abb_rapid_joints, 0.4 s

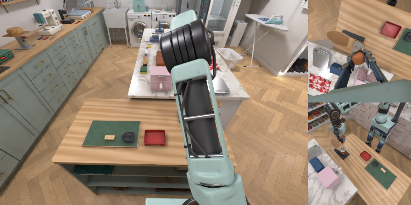R joints -21 42 -38 65 17 79 133, 627 -29 342, 0 -13 -99, -57 81 -10, 31. Torso joints 445. Base. Camera 2 136 765, 72 1 -69, 2 -100 0
MoveAbsJ [-20.7,42.4,-37.6,64.6,17.4,78.9,133.1], vmax, fine, tool0;
g_MoveTo 31.4;
Set_torso [444.8];
Set_base [0.0,0.0,0.0];

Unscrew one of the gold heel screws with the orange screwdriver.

MoveAbsJ [-21.1,42.6,-37.4,66.1,17.2,77.1,132.6], vmax, fine, tool0;
g_MoveTo 0.0;
Set_base [0.0,0.2,0.0];
